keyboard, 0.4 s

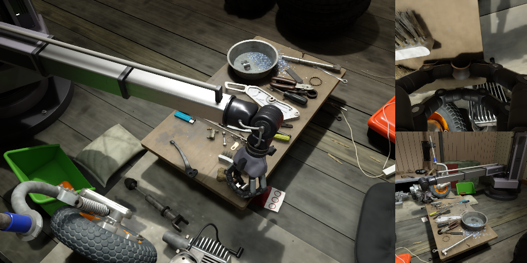R 39 1023 602, -29 93 -24, 64 0 -77, 19, tips 18 -17 131, 18 18 131, -18 6 131, -18 -5 131. Camera 1033, -6 78 63, 100 8 0

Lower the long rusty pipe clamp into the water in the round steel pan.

> r6 x15
